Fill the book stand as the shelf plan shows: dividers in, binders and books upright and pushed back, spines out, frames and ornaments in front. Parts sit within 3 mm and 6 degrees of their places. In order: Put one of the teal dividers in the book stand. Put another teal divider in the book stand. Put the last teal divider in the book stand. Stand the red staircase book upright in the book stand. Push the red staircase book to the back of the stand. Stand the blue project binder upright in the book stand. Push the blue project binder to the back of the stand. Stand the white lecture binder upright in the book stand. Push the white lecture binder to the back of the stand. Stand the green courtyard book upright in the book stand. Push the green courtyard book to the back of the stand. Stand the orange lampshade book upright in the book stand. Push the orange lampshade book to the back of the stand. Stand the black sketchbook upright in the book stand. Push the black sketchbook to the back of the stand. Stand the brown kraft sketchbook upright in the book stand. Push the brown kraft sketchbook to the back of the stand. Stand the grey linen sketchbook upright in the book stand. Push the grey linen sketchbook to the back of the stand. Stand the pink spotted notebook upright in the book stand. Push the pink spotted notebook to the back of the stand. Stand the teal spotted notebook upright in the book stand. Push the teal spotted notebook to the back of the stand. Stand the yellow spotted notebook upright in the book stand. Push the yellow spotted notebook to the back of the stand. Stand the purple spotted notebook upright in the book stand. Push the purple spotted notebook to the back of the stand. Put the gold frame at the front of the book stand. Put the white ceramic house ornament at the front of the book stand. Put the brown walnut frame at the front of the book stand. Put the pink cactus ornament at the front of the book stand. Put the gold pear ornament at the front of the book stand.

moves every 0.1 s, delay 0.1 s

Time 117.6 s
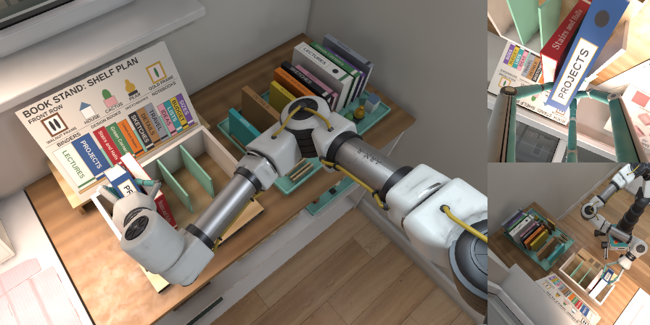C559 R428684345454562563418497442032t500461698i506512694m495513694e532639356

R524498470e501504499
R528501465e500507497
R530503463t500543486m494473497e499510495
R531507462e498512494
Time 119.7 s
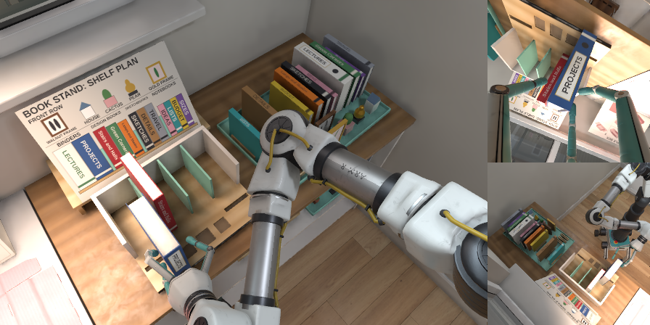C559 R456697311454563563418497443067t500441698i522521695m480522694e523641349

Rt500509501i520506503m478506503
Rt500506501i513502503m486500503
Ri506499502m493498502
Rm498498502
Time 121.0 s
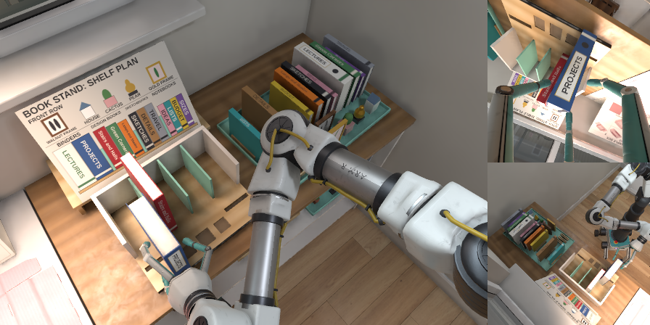C559 R456697312454562563418497443086t500451699i543525699m458525699e523641349

R505502494m500499500e497495500
R509506488t500505500i494496500m506496500e489488497
R516512479t500501500i499499500m501499500e477478490
R521517474e469474483
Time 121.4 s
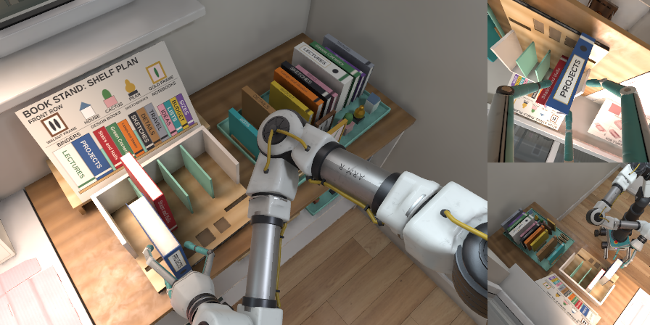C559 R457699310454562563418497443079t500454699i540523699m461523699e521640348

R523524475498503503500e474486482
R521530480495506506500e486504485
R516535488492509510500e500518492
R511538495490510513500e509524498
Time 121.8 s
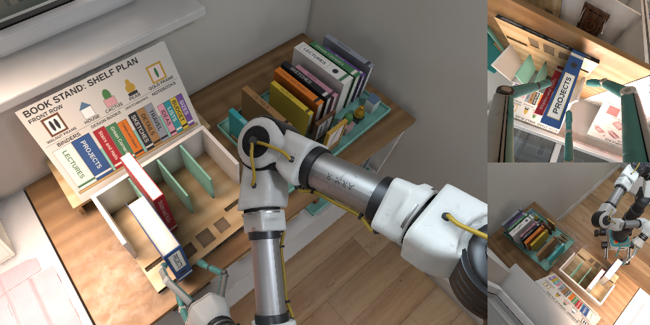C559 R464708302453562563416491446083t500452699i541524699m459524699e512635342

R508539499489511514500
R507538500488511514500
R506534501489511513500
R504528502491509511500
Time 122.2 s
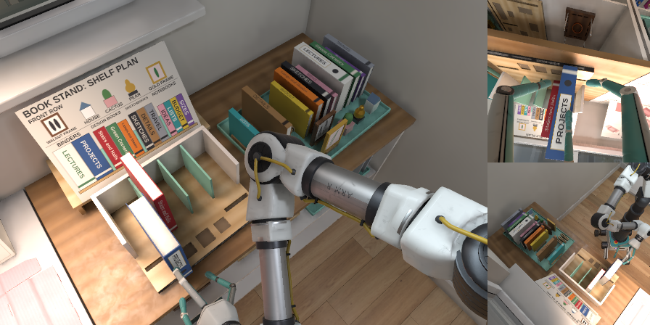C559 R467723301451563561413469462083t500452699i541524699m459524699e517647341

R499519506494506508500
R494510511e507497508
R487503518
R482500524
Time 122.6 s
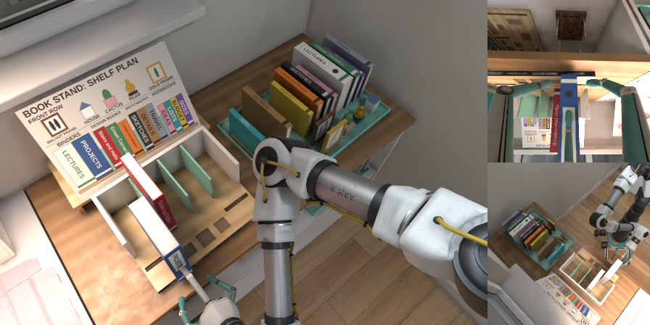C559 R466728304450562560413461468080t500452699i541524699m462522699e519649342

R477500530m494503501
R476499533m491505502
R476499531m489506502
R477498529m488506502e506484513
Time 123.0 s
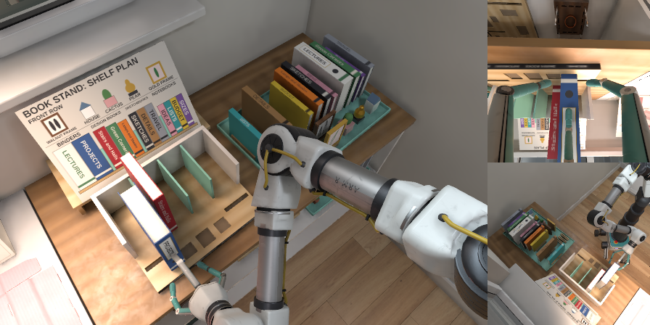C559 R459728313450562560414461468079t500452699i541524699m464521699e521645346

R480498524m488506501e504486510
R484498519m488507501
R490498512
hold
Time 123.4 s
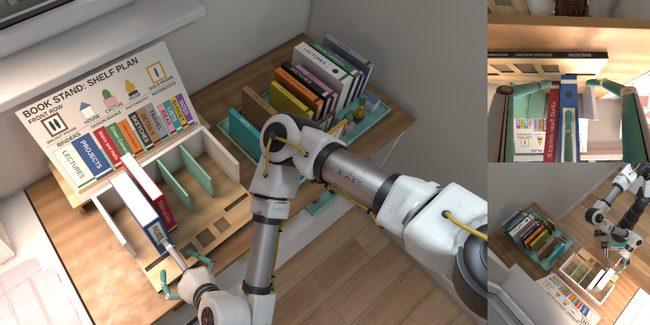C559 R453728320450562560414461468083t500452699i541524699m459523699e523641349

Rm492505501
hold
hold
hold
hold
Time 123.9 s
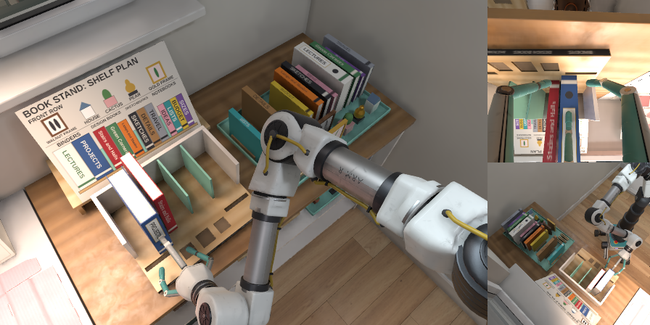C559 R452728322450562560413461469084t500452699i541524699m457525700e523640350

hold
Rm495503500
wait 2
R496498504
R491498509
R488498514m495503501
R488498515m495504501
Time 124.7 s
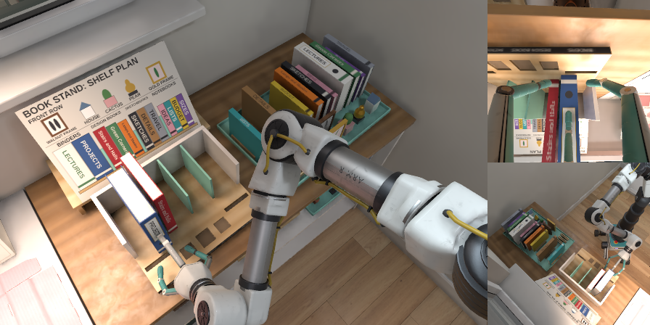C559 R451728323450562560414461468083t500452699i541524699m458524699e523640350

R490499513
R493499509
R495499506
Rm493504501
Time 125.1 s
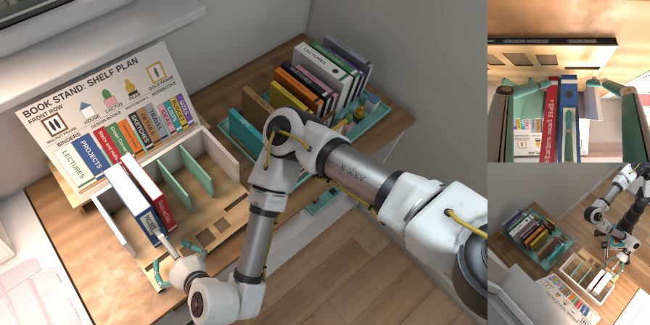C559 R447728327450562560414461468083t500452699i541524699m459524699e524639351

hold
hold
R500498500500500500500
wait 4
Rm494503500
hold
hold
R504497495
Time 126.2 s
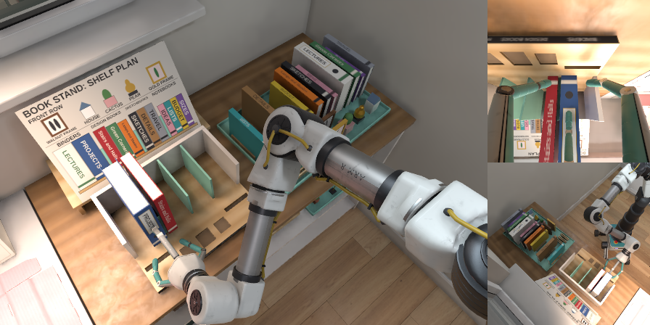C559 R447729327450562560414461469083t500452699i541524699m458525700e524639351

R509494489
R514481483m495502500e499494501
R515465480m503498500e500488505
R510448485499498500500m505497500e504477511
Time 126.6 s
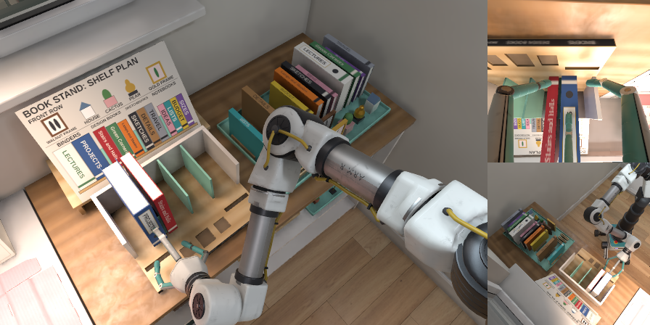C559 R450725324450562560414461468087t500452699i541524699m453527700e524637352

R504438491499497499500e508470516
R500432496e509468516
R500430497e507468513
R503430495503501501500m501500500e502473508
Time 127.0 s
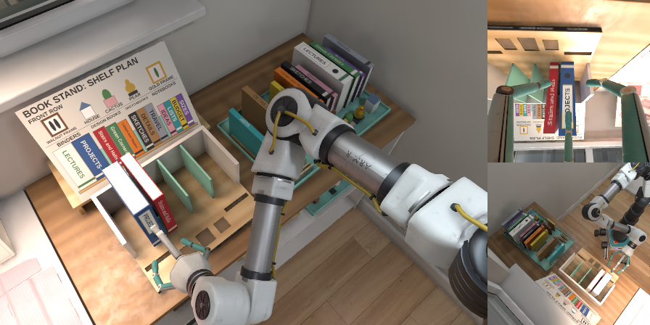C559 R451705321448563558414461466084t500452699i541524699m457524700e526627356

R505431494505503502500e496477502
R507435493505504502500e493478499
R507442493505505502500
R506454494504504501500
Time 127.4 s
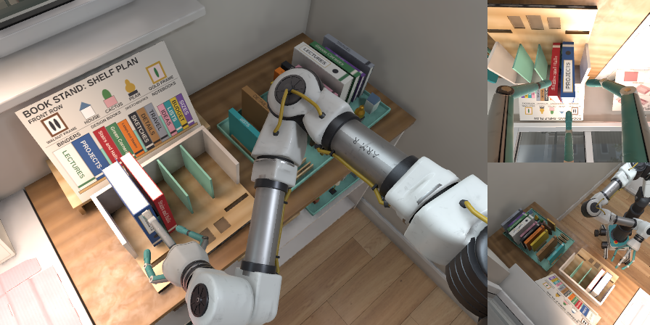C559 R452684320449560561414460467084t500452699i541524699m458525700e525621357

R505467496503503501500e495486498
R503481498
hold
hold
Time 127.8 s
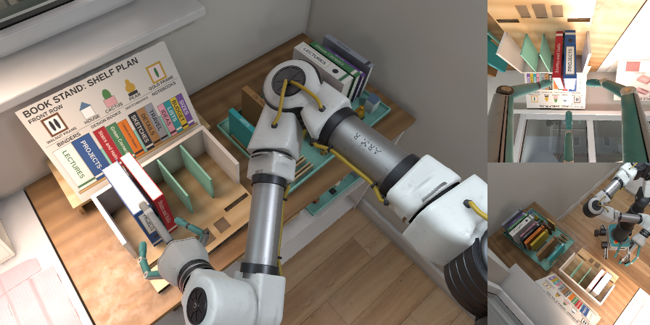C559 R454671319450558565414461469084t500452699i541524699m458525700e522616356

hold
hold
B498493496
B495481489
R503499502500500500500 B492467483
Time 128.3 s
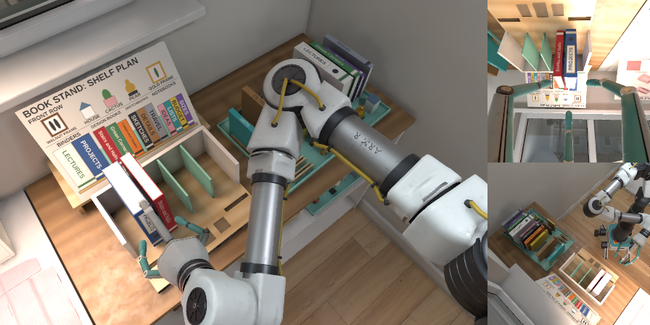C559 R455670321451557566413461469084t500452699i541524699m458525700e526615360

B489456477
B486448473
B485444470
B485445469
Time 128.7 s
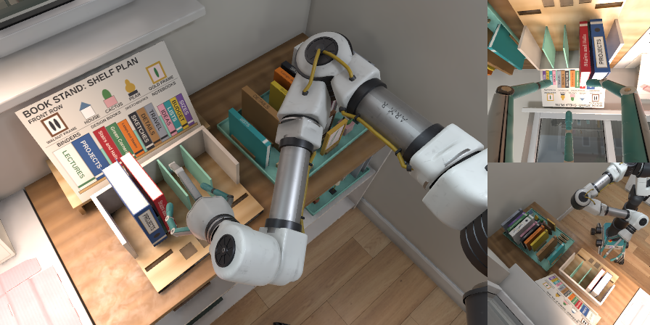C559 R469670345455557569411461475084t500452699i541524699m458525700e541615378

B485449471
B487455475
B490464480
B493476486
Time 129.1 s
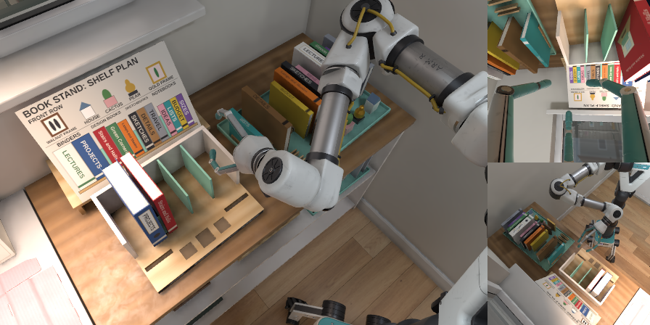C559 R491671377461558572410460483084t500452699i541524699m458525700e564615401

B497489493
hold
hold
hold
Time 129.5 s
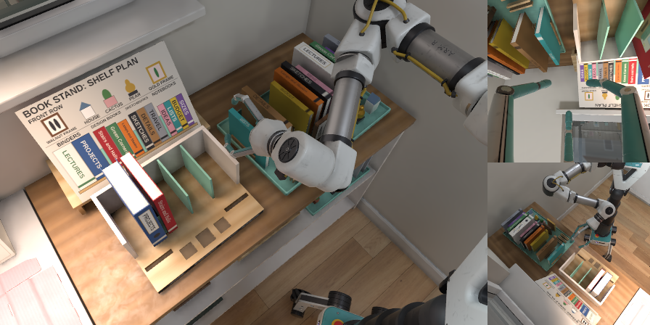C559 R497671384463558573409461485084t500452699i541524699m458525700e568616406

hold
hold
hold
hold
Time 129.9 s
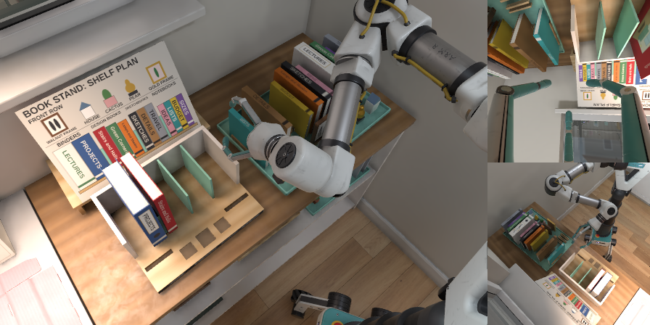C559 R497670384463557573409461485084t500452699i541524699m458525700e570615407

hold
hold
hold
R501503498e504505502
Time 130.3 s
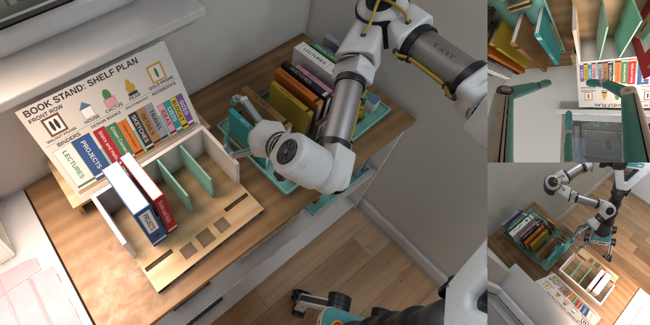C559 R497671384463557573409461485084t500452699i541524699m458525700e570615407

R501511499e504513502
R501520499e503521502
R500526499e503526502
R500529499e502526502
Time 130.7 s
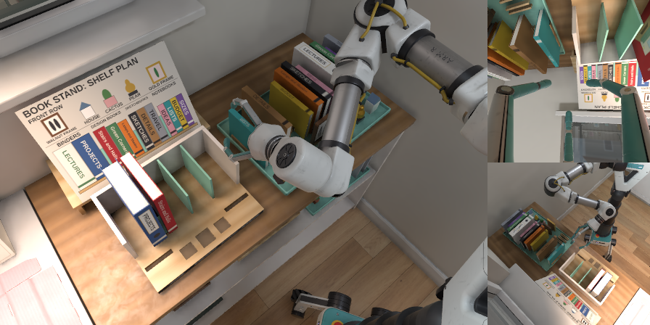C559 R497674384463558573409461485084t500452699i541524699m458525700e570619407

R501527498e502525502
R501519498e502520503
hold
hold
